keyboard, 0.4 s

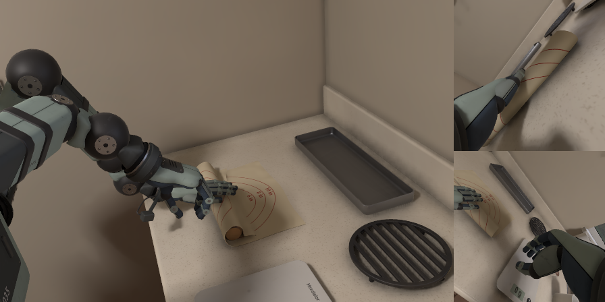R -127 439 598, 0 100 0, 97 0 25, 20, tips 13 23 104, 18 55 105, 3 55 105, -10 56 102. L -132 614 815, 33 94 7, -91 34 -24, 25, tips 46 -87 62, 22 -120 82, 4 -129 86, -15 -121 82. Base. Camera 609, -7 48 87, 99 13 0

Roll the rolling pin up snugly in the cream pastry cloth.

L> a28 r4 s7 k1 j4 thumb 0 0 1
